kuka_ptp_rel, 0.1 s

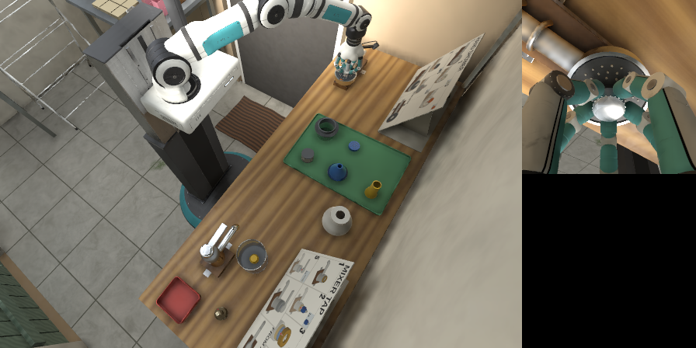R joints -57 73 48 0 58 166, 450 604 84, 0 0 -100, -33 -95 0, 27, tips 0 -21 146, 20 -7 146, 13 18 145, -13 17 145, -20 -7 146. Torso joints 833. Base. Camera 721 -396 1066, -30 33 -90, 84 54 -8

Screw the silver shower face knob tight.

GRIP(12.0)
SET_thumb({thumb_x 0.0, thumb_y -1.2, thumb_z 1.1})
SET_ring({ring_x -0.9, ring_y 1.3, ring_z 1.1})
SET_little({little_x -1.1, little_y 0.0, little_z 0.1})
